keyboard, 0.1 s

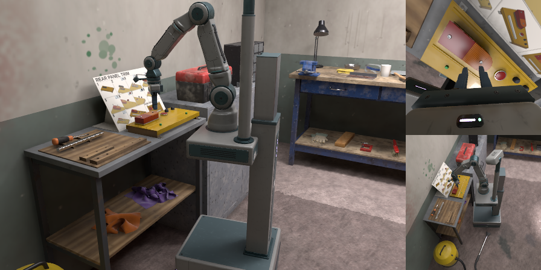R -248 467 1789, 0 100 0, -27 0 96, 26. Base. Camera 1433, 0 33 94, 100 0 0

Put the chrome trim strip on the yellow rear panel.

> a18 s14 q3
